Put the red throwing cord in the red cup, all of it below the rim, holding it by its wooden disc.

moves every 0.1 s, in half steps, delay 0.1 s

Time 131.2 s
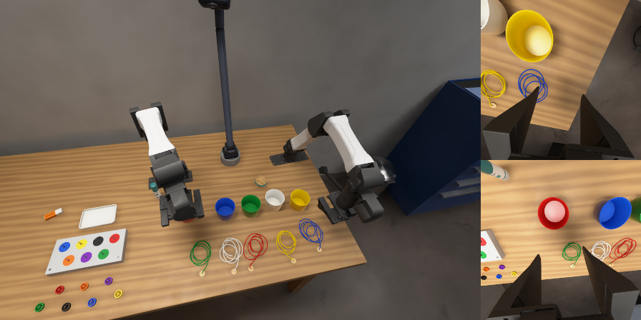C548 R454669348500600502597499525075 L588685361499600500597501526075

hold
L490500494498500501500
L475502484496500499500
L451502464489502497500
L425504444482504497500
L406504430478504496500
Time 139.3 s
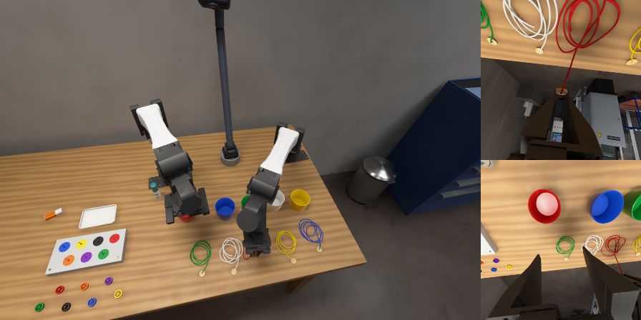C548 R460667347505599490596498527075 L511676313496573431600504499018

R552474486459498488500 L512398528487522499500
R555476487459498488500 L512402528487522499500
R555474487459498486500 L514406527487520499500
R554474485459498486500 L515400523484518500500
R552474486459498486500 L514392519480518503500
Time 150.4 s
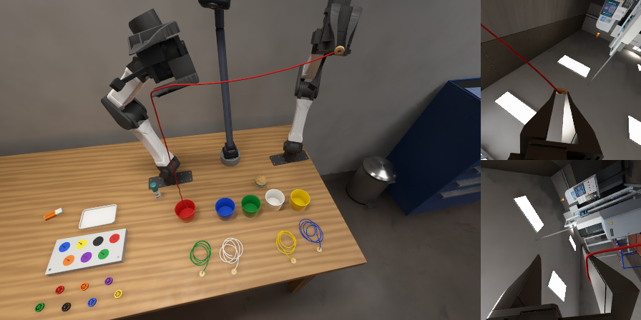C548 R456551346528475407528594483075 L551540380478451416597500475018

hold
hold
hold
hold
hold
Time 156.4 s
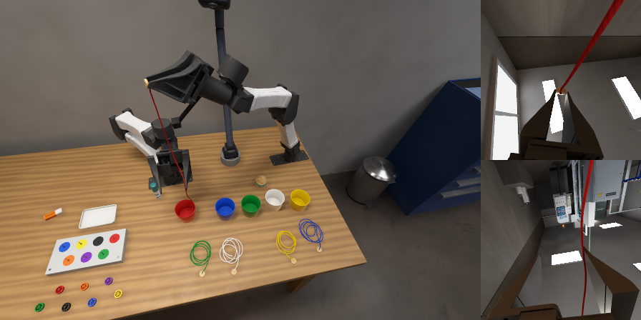C548 R450649347525497403597505525075 L450553366440430462554499416018

R502506499507500494500 L473500493
R500500500
hold
hold
hold
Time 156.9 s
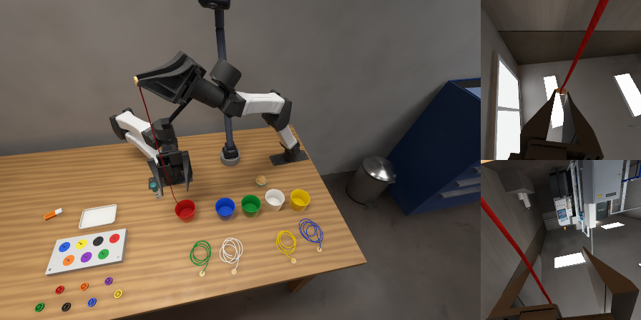C548 R451650347525500403597501525075 L447552366442427463554500416018

hold
hold
hold
hold
hold
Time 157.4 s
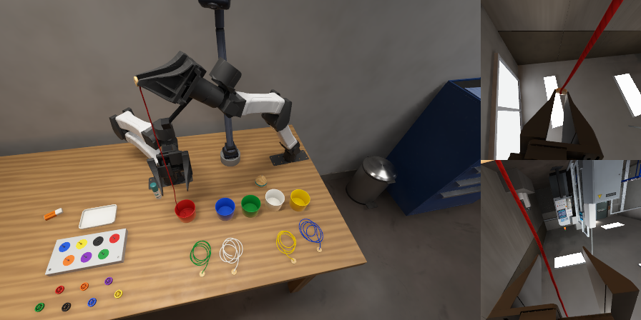C548 R451650347525500403597501525075 L447552366442427463554500416018

hold
hold
hold
hold
hold
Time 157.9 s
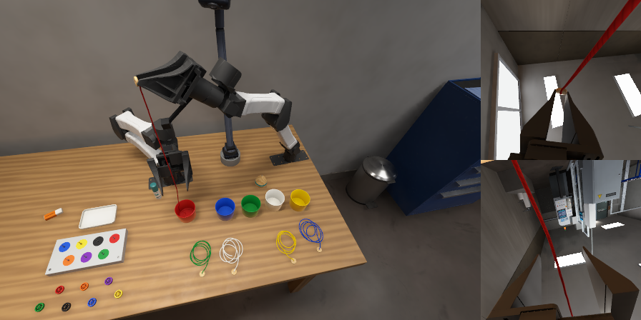C548 R451650347525500403597501525075 L447552366442427463554500416018

hold
hold
hold
hold
hold
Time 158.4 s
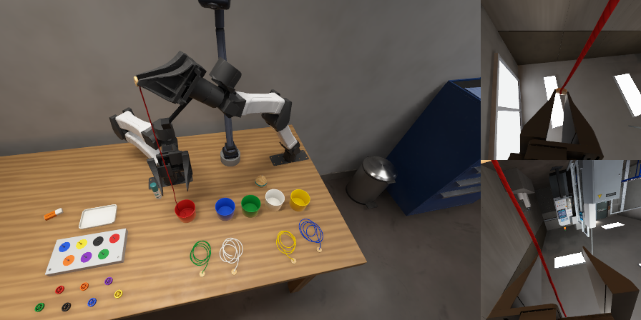C548 R451650347525500403597501525075 L447552366442427463554500416018

hold
hold
hold
hold
hold
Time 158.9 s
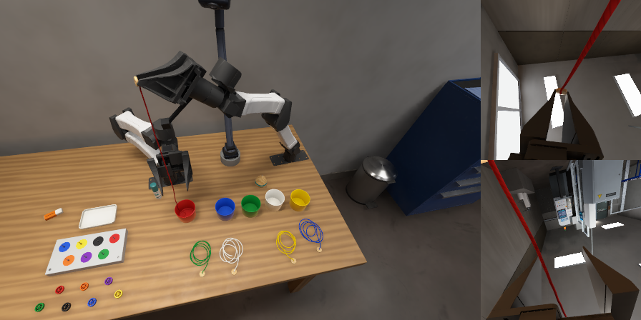C548 R451650347525500403597501525075 L447552366442427463554500416018

hold
hold
hold
R499496504505500496500 L488520495
R497498511513502494500 L488530495503500497500
R493500521523504492500 L488544495508500490500
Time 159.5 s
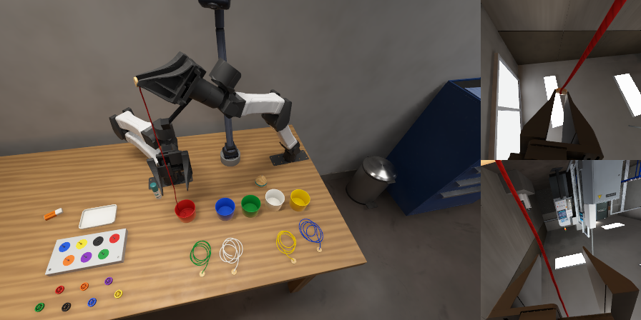C548 R450650347525501403597499525075 L446553366442427463554500416018

R490502532530506488500 L496542501514500482500
R482506540536510486500 L509528510516500477500
R475512546538512488500 L517520516518500474500
R471518547538514488500 L517526516517500472500
R470524548539516489500 L511540511519500470500
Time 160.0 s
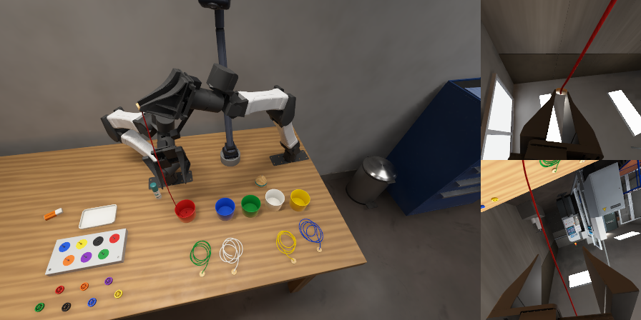C548 R447653356521525406597484518075 L443566364429447455553501415018

R466528542537520492500 L506558507520500468500
R463530539537522492500 L501570504520500466500
R461532531533526493500 L499572504518500466500
R462534529531528493500 L502572506516500469500
R465534522529532494500 L506566507515500471500
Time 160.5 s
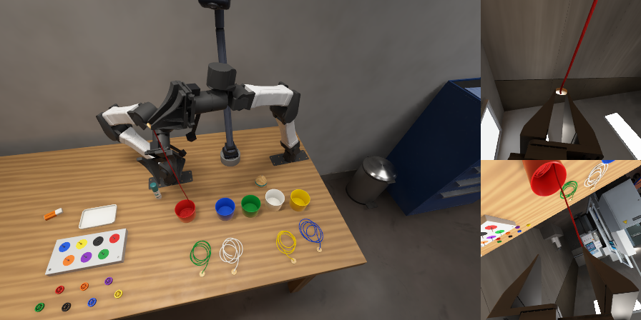C548 R439660365509551414597476495075 L443583364418476448553501416018

R465530516528534495500 L506564507515500473500
R463524510523538494500 L506564507513500474500
R460518507521538492500 L505562505512500476500
R458514505517538495500 L503566503512500476500
R455510504514538498500 L499576502513500474500
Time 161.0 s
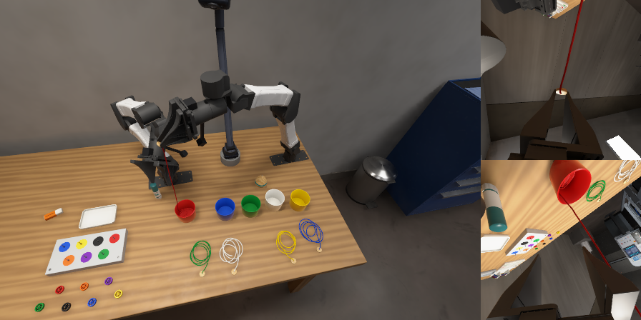C548 R428667368484567427589478460075 L443599364416500446554501416018

R455506504512534499500 L496586499513500474500
R450502505512536499500 L493592496515500473500
R446496507508536500500 L493594496515500471500
R445492505507536502500 L493598498515500471500
R442488508505536503500 L495590497513500474500
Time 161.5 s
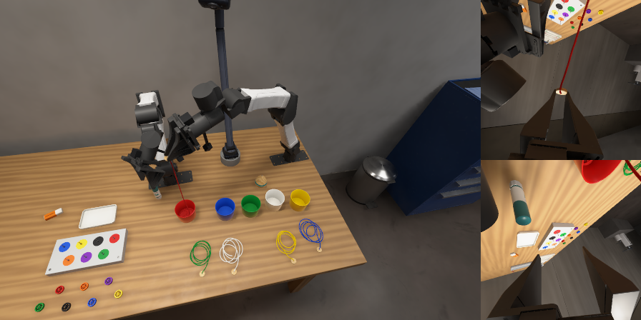C548 R414669370460572443570485431075 L443616364418522448554501416018

R441486512505536503500 L497584497512500476500
R439482519503536503500 L497584497512500476500
R438480523504534505500 L496584499510500476500
R440478529504534507500 L495584497510500476500
R440476537506534509500 L497586497512500476500
